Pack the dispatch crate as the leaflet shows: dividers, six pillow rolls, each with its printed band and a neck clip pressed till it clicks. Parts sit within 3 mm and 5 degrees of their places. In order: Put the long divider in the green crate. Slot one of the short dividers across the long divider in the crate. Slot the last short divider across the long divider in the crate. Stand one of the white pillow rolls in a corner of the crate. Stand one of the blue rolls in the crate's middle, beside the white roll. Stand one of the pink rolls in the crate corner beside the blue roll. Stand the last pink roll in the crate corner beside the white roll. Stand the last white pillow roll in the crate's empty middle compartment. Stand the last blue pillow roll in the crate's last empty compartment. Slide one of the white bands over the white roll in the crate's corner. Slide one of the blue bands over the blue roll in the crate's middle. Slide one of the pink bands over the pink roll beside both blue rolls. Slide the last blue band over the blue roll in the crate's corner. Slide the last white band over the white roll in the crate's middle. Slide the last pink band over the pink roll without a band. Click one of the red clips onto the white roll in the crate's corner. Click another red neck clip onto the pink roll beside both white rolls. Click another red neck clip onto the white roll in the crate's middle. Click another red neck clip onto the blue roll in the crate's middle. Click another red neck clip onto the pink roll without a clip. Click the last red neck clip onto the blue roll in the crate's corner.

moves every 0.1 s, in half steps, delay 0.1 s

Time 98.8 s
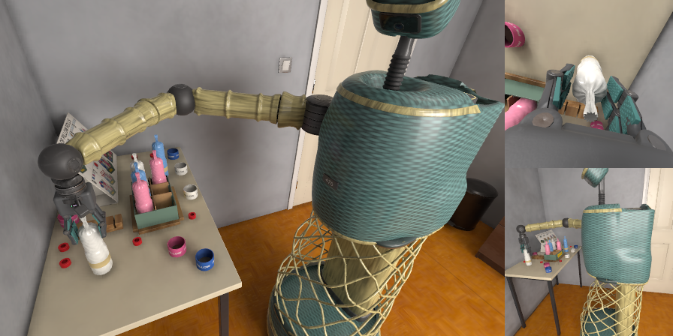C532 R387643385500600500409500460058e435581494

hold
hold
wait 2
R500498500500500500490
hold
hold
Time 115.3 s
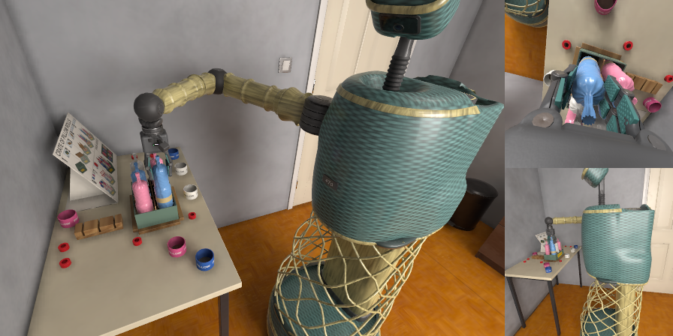C532 R422631444500600500409500460049e463578557

R500542500e500518500
R502528499
R502518499
R500508500
hold
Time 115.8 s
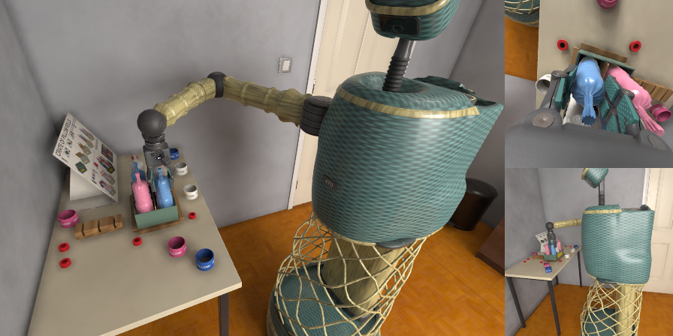C532 R423642444500600500409500459049e463582557

hold
R502504499500500500514
R502504499500500500508
hold
hold
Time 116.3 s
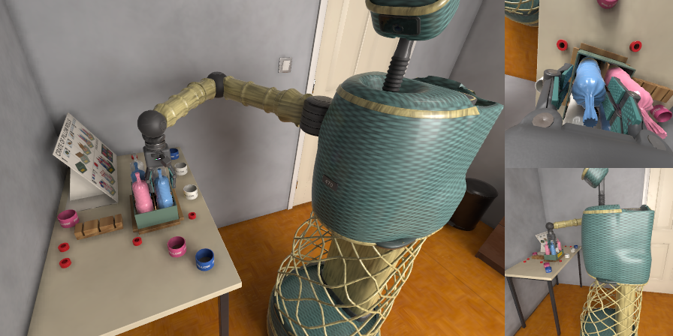C532 R423643444500600500409500459061e463582557

hold
hold
R500470500
R500440500
R503416500
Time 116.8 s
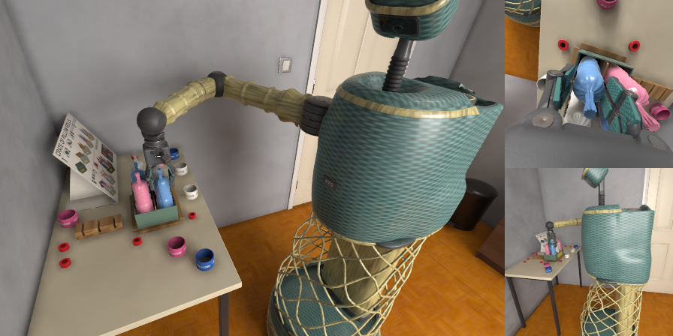C532 R422638444500600500409500459058e463581557

R506404508
R511410534
R517432562502500499520
R520468585
R520500595
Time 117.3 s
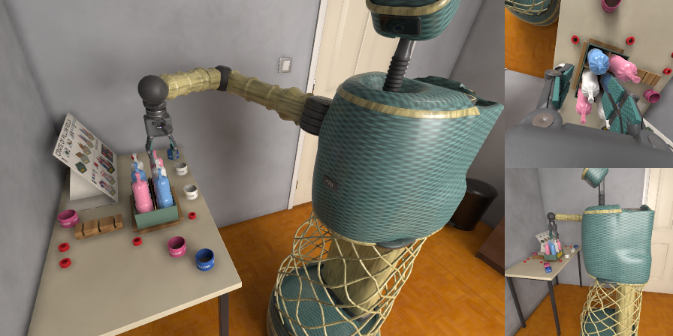C532 R425617454500600500409499460069e468576563

R517524601
R511534600
R507540598
R503544599
R497544598e576514547
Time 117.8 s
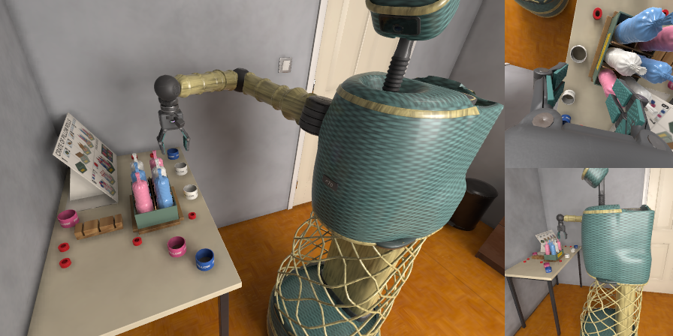C532 R428625481500600499409500459078e489581581

R493544596501500502500e570508542
R489548591e562508535
R485550589e559508531
R480554586e548504524
R476560581e538500516
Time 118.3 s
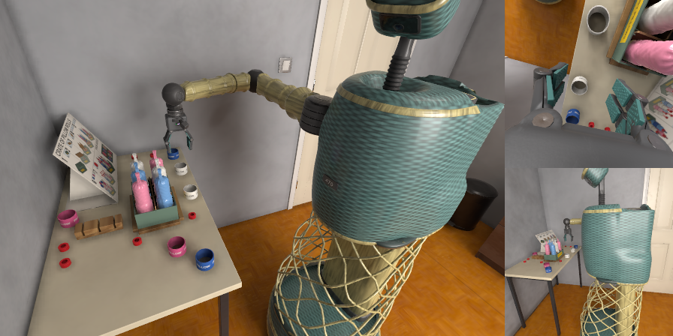C532 R424639508500600499409500459078e508584592

R478570573
R480576563
R484578545
R489572526
R494550509
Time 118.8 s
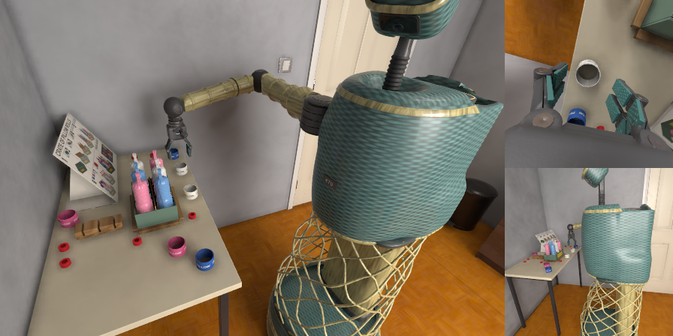C532 R419660525501600499409500459078e514585595

R500530500
R502512496
hold
hold
R504496492
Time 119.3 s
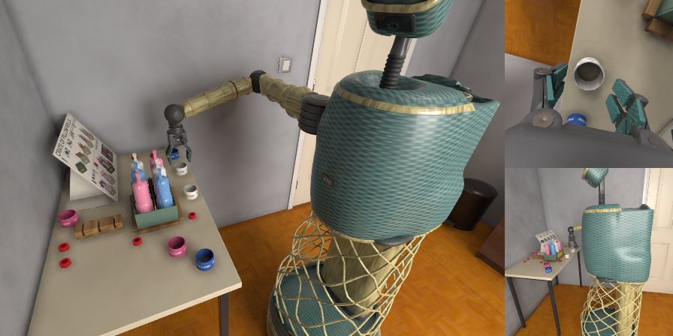C532 R418666527500600500409500459078e514585595

hold
hold
hold
hold
R505518496500496500500
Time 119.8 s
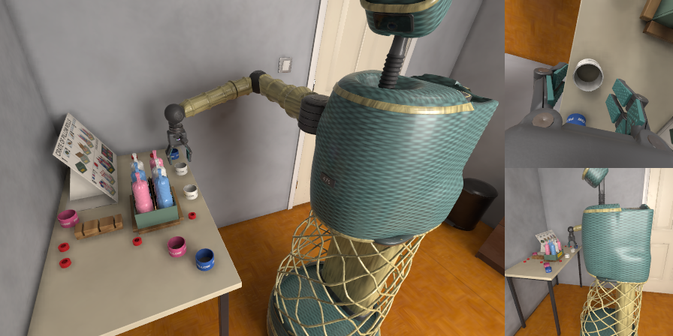C532 R418665526500600500409500459078e514585595

R507536492500494500487
R505536494500496500500
R502524499
R501514502
hold
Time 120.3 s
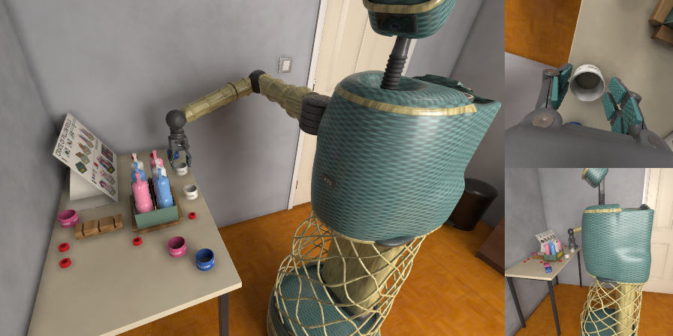C532 R419672525500600500410500457065e512585594

hold
R498500501500500500485
hold
hold
hold
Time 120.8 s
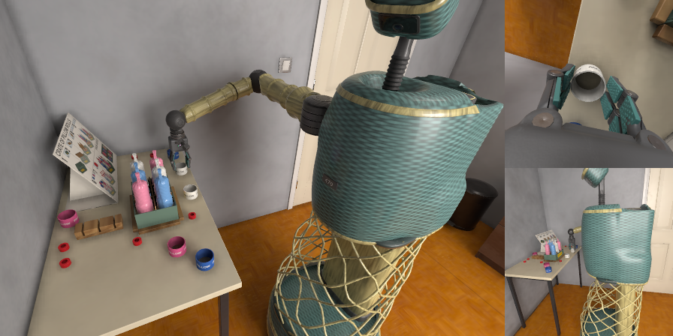C532 R419672525500600500410500457057e512585594

hold
hold
R494476495500500500492
R485450487
R472430473
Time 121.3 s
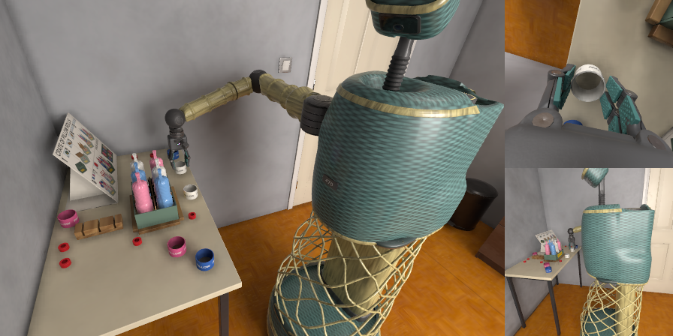C532 R418669524500600500410500457056e512585594

R462420461
R457416450
R456418446502502499500
R458420442500504500500
R460422438501504502500
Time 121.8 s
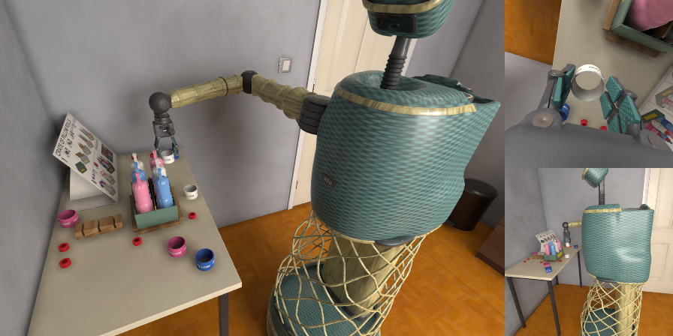C532 R407648513500600500409500458056e501584589

R463424432
R466424430500502500500
R471426429
R474426429
R476426425
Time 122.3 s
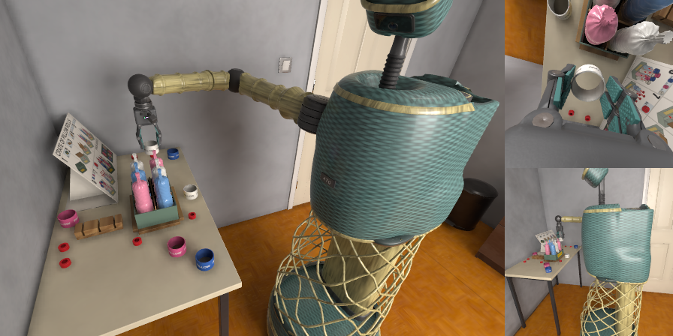C532 R397626495500600500409500460056e485580578

R480432425e450486458
R484440424e449490453
R488452426
R491478436
R495504454
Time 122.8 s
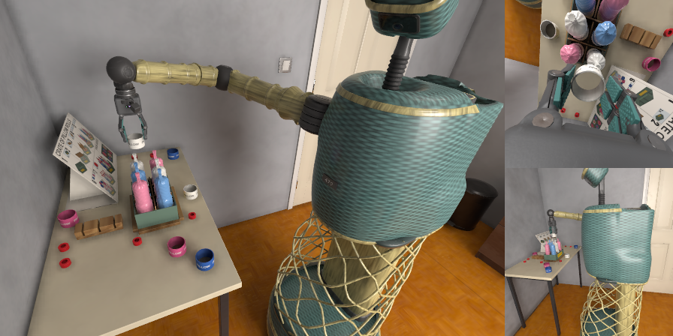C532 R393609473500600500409500460056e470575564

R496522478
R498524494
R501512494
hold
hold
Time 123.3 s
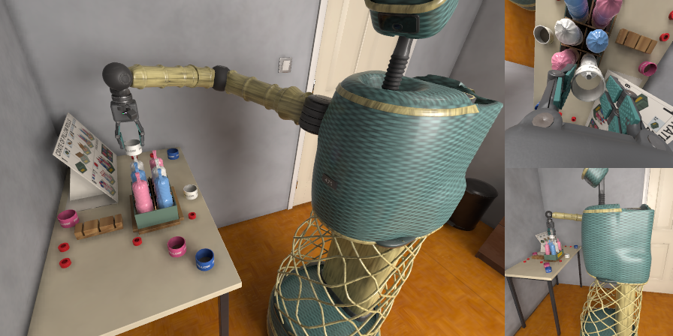C532 R392614469500600500409500460056e466575561

hold
hold
R501500504
hold
hold
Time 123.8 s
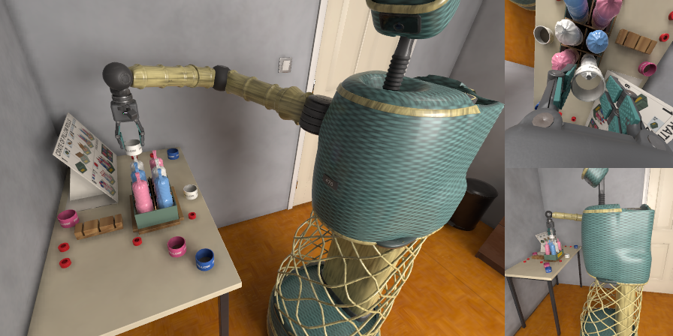C532 R392614469500600500409500460056e466575561

hold
hold
R500498497
R500498497
hold
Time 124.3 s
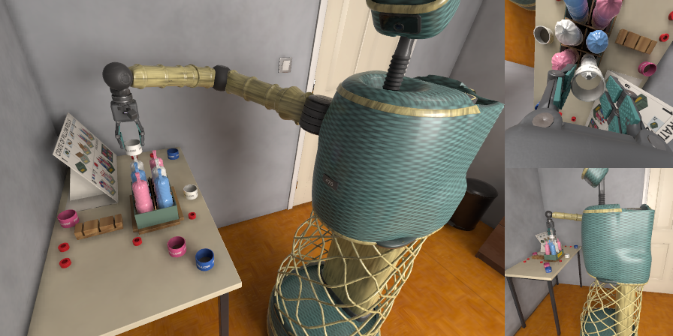C532 R392614469500600500409500460056e466575561

hold
R502522499
R499548498
R497554500
R499548498
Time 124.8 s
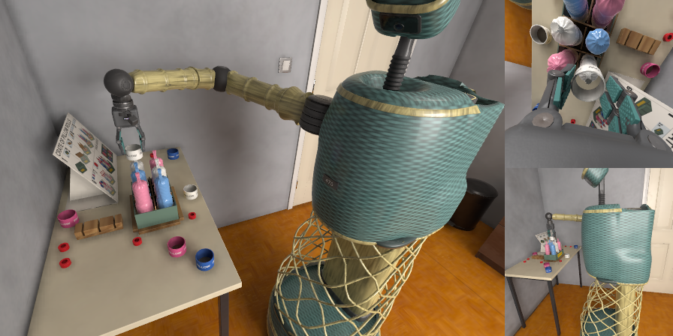C532 R392620469500600500409500460056e466576561

R502542499
R503542500
R502554499
R502566499
R502566499e500522503
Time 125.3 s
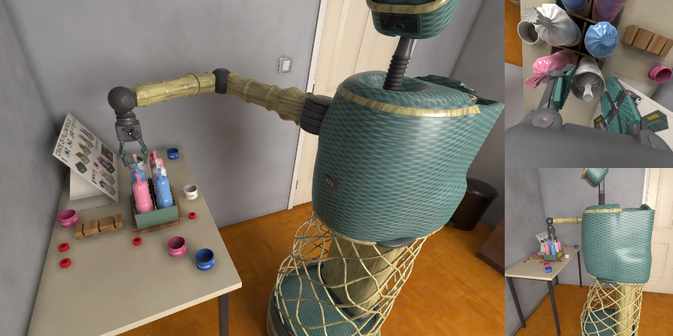C532 R392634469500600500409500460056e467579562

R502558499
R501542502
R502524499
R502508499
hold
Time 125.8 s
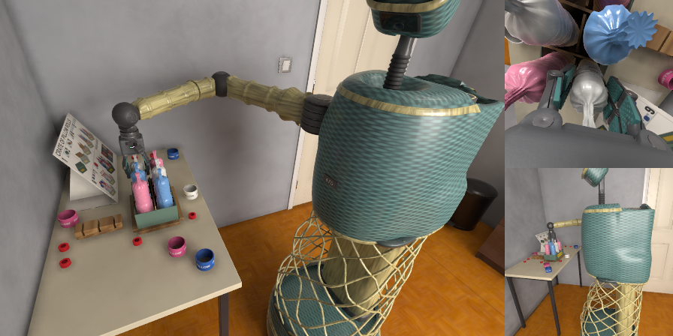C532 R392646469500600500409500460057e467582562

hold
R502504499500500500514
R502504499500500500504
hold
hold
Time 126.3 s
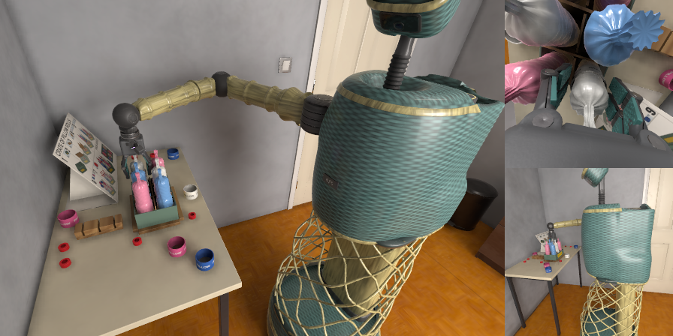C532 R392647469500600500409500459063e467582562

hold
hold
R502472499
R502440499
R502414499
R503400500
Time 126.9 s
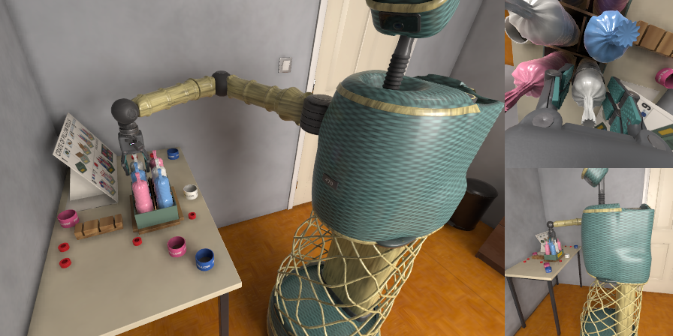C532 R392641469500600500409500459061e467581562

R503398510
R502406526
R505438556
R509474581502500499517
R512510594e549518548
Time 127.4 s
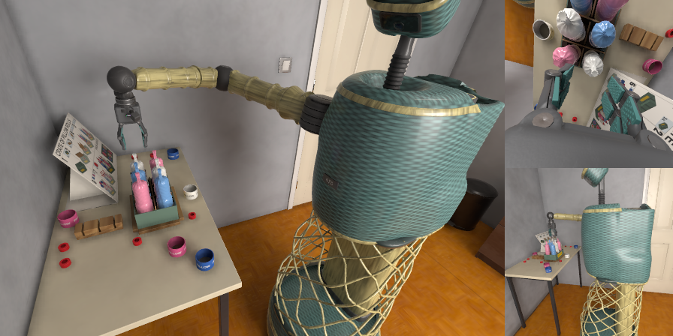C532 R392616475500600500409499460061e471576565

R510532596e556524550
R509546594
R509548591
R511552593
R511554593
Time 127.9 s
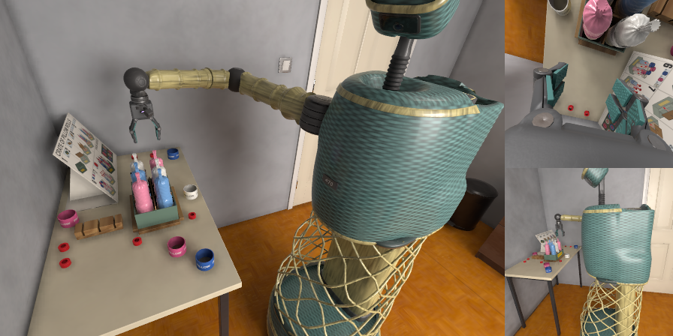C532 R394625502500600500409500459078e485580579

R511554590
R511554587
R511552587
R511552587
R510552586501500502500
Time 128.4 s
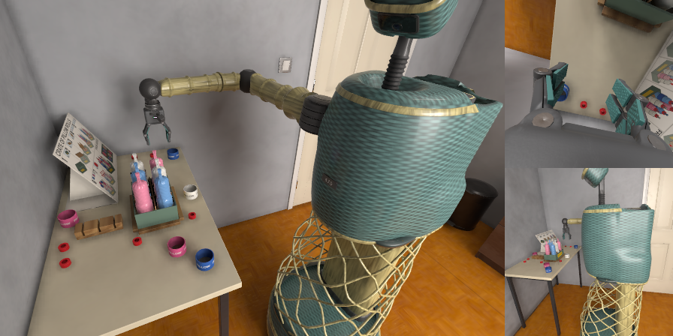C532 R397641528501600500409500459078e500583588

R512552584
R510552583
R511554580
R512550569
R511544554
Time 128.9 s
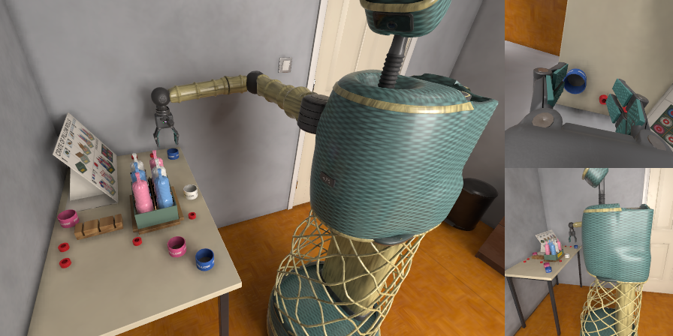C532 R398657553500600500409500459078e511585594

R510532533
R508520514
R504508499
hold
hold
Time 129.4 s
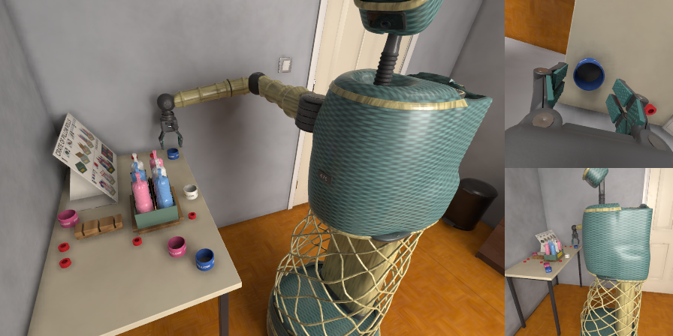C532 R399666563500600500409500459078e515586595

hold
hold
hold
R500500493
hold
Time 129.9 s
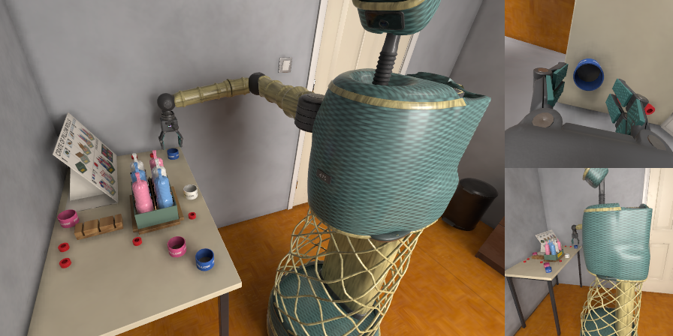C532 R400665562500600500409500459078e515586596

R502502496
hold
R503504498
R502506499e484492495
hold
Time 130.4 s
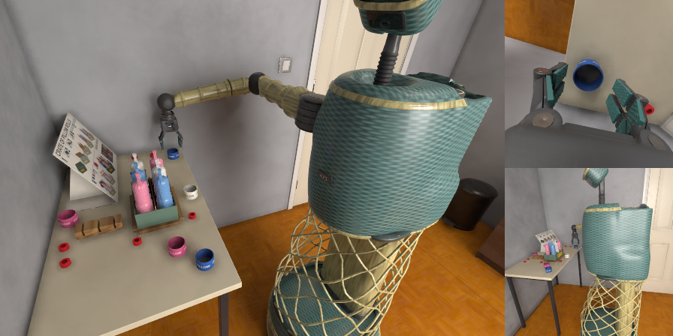C532 R400665562500600500409500459078e515586596

hold
hold
R502504496500506500500
R502508496500514500500
R505512496500520500500
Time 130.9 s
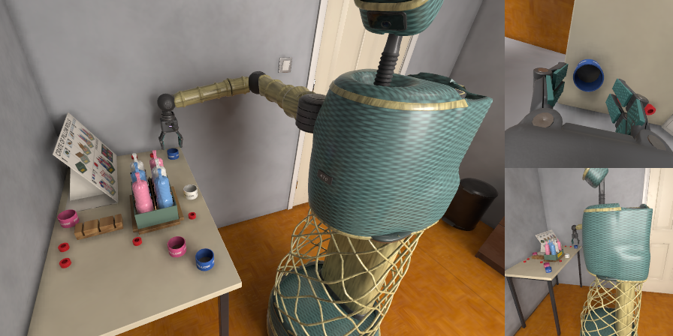C532 R400666562500600500408500461078e515585596

R505516496499524498500
R504522495499522498500
R502526496500516500487
R503524498500510500500
R503518498
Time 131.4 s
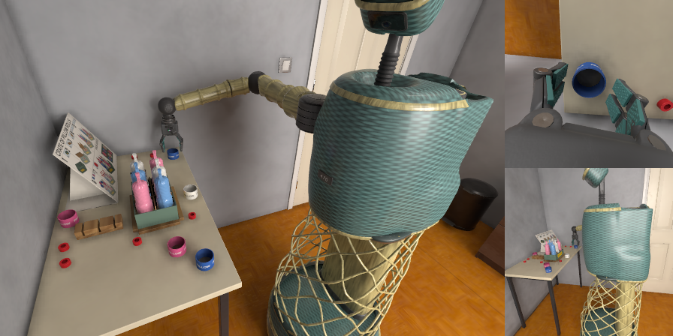C532 R400671562500600500402500479075e514585595

R500510497
hold
R502502496
R502502496500500500485
hold
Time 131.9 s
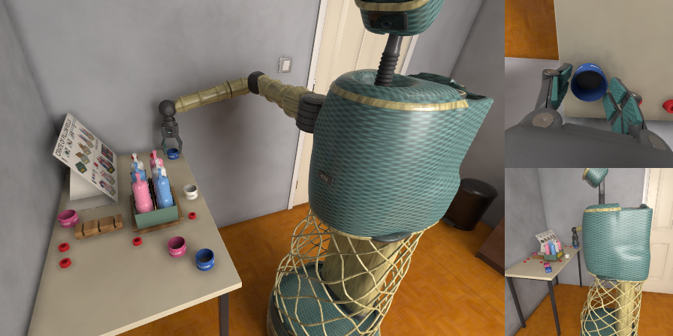C532 R400673562500600500402500481065e514585595

R503500498
hold
R502500496
R501500494500498500493
R502500496500498500504
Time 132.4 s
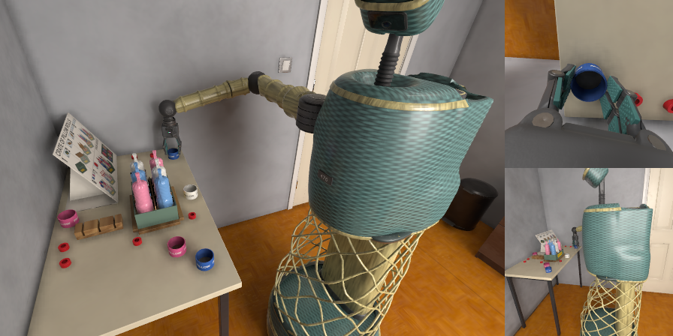C532 R401673562500600500402500481055e514585595

hold
hold
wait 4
R501500494
hold
hold
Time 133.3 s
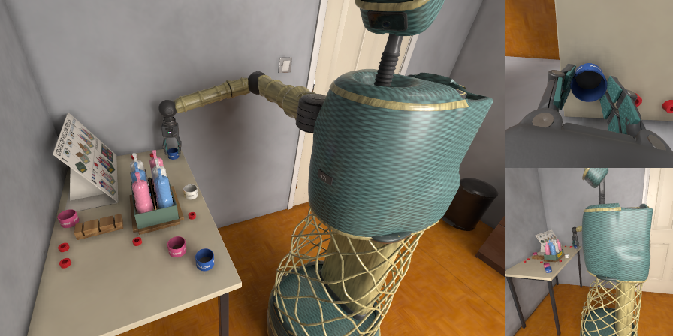C532 R401673562500600500402500481055e514585595

hold
R500474490
R496446478500498500500
R490428454500496500500
R485422434500496497500
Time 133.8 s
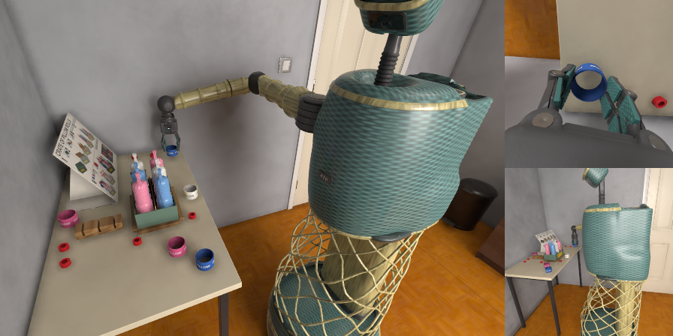C532 R400665559499600500402499480055e514585595

R484426419500494497500
R483434412500494500500
R485438408500494500500
R485442405499492498500
R484444404499492498500
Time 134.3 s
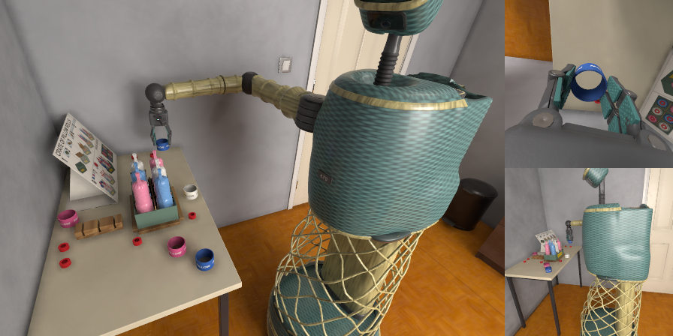C532 R395646537499600501403499474055e505584591

R489446403499494498500
R491450403500494500500
R493450405500492500500
R495450405499492498500
R497450407499494498500
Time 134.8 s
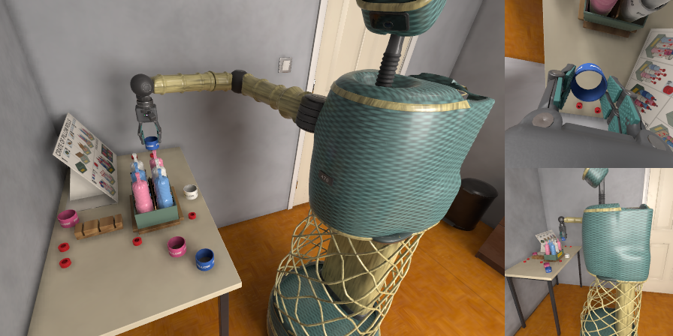C532 R393631510499600501405500468055e490581582

R501450409500494500500
R502448408500494500500e457494467
R503450409499492498500
R505454411499492498500
R508454411497494500500
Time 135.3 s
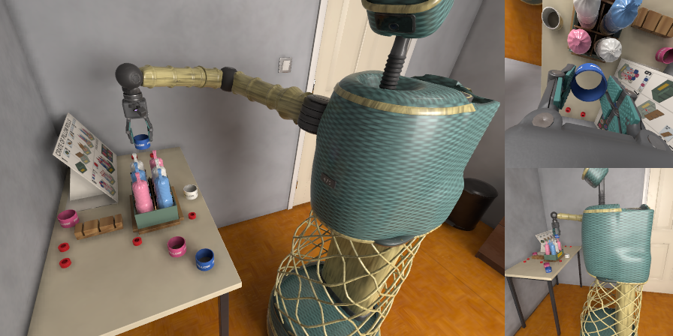C532 R394616483500600501408500462055e476577570

R512458410499494498500
R513466412500490500500
R513482412499490498500e458488452
R514508423497494500500e466500458
R515530438e478510474
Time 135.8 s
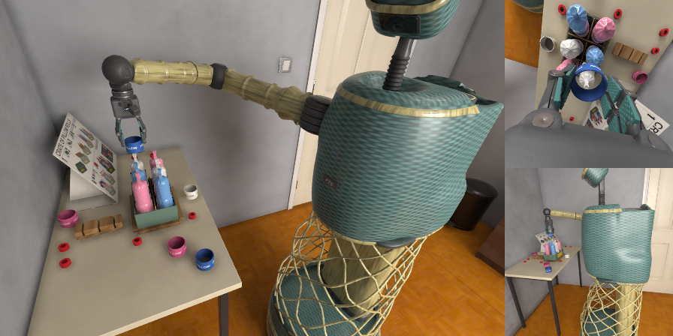C532 R398607458500600500411501455055e463572557

R512532463e489510489
R505526486
R502516499
hold
hold
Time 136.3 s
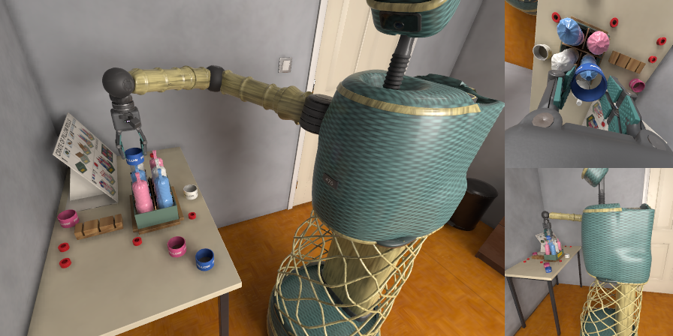C532 R399614452500600500411500455055e460574554

R502498496
R502498499
R501500502
hold
hold
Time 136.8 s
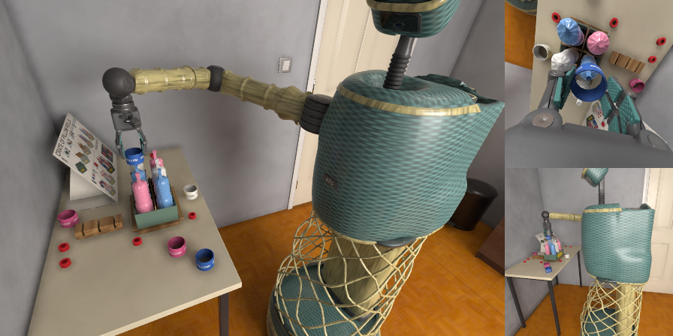C532 R399614452500600500411500455055e460574554

hold
hold
R500498500
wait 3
R497522502
R492548506
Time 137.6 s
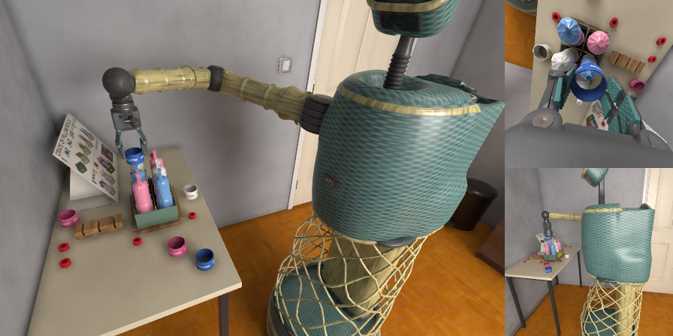C532 R399614452500600500411500455055e461574554

R494556505
R497550502
R503544500
R503542500
R503552500
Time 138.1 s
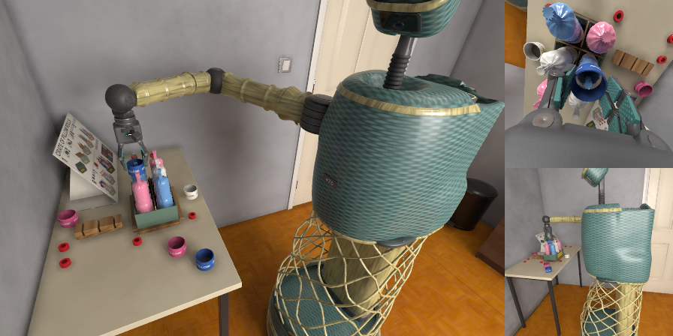C532 R398627453500600500411500455055e461577555

R500564500
R500568500e499520498
R502562499e499520498
R503544500e499514498
R502524499e498510501
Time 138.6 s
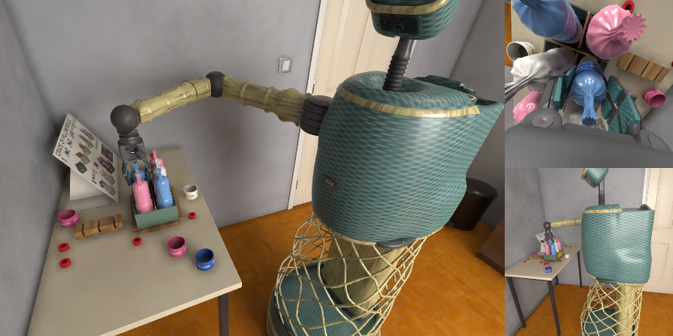C532 R398644453500600500411500455056e461581555

R502510499e500506500
hold
R500504500
hold
R500504500502500499515
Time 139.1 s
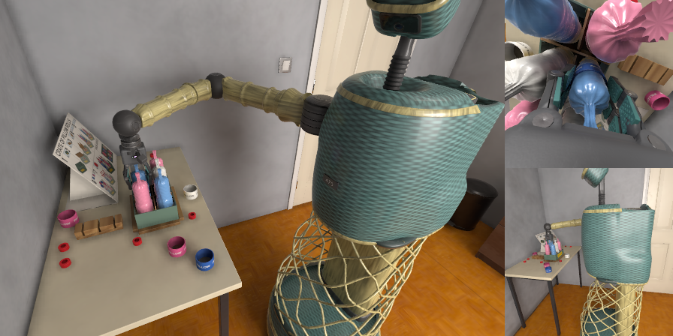C532 R398647453500600500411500455056e461583555

R500504500502500499505
hold
hold
hold
hold
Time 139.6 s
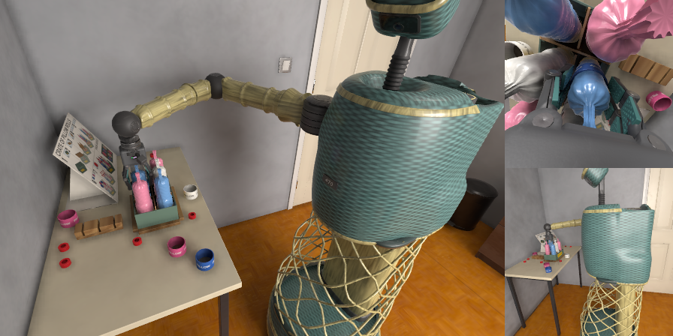C532 R398648454500600500411500455061e461583555

hold
R502472499
R502442499
R502416499
R503404498
R508398491
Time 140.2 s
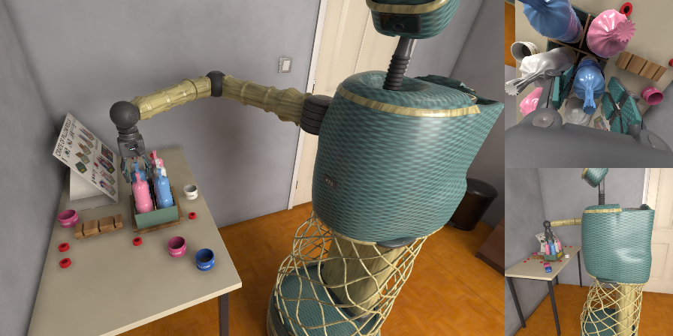C532 R398637453500600500411500455061e461580555

R517404479
R536430458e487488483
R553462437500502500517
R561496425
R563518424502502499500
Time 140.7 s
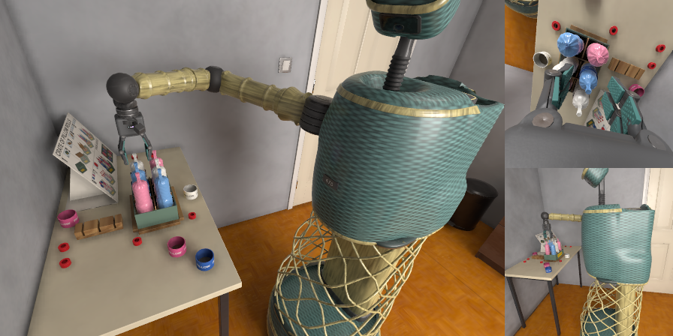C532 R406616445500600500411500455064e459574551

R564534423502502499500
R563542424500504500500
R560548427499504498500e474514462
R559550429499504498500e473516458
R556556432e473516455
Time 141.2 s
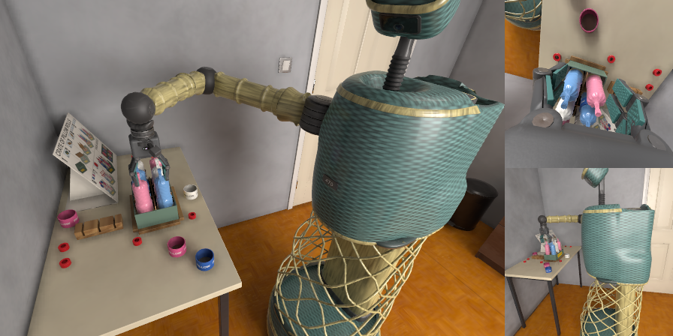C532 R423625425500600501409500458078e452574540

R553562434e474518452
R549568439e475526454
R546576445
R537584456
R529590465
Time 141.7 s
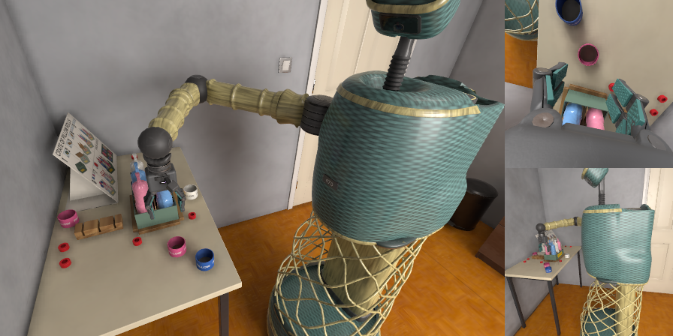C532 R437643408500600501409500459078e444580526

R519584478497502500500e493540480
R510574490e497536490
R503552498e500524493
R502530499e500514497
R500514500e501508502
